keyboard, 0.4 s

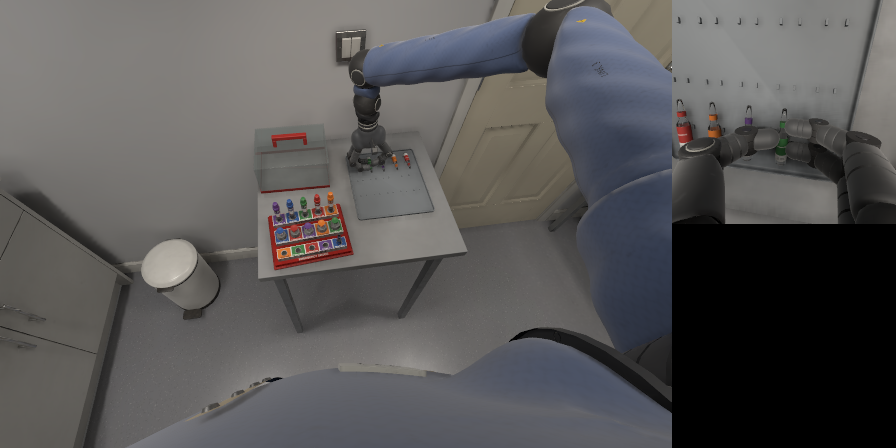R 116 819 762, 12 99 1, -98 12 -14, 6, tips 0 -17 158, 15 10 160, -15 13 160. Base. Head -8 57. Camera 1679, 0 84 54, 100 0 0

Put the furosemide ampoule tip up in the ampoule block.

> d1 r4 x6 index 0 -1 -1
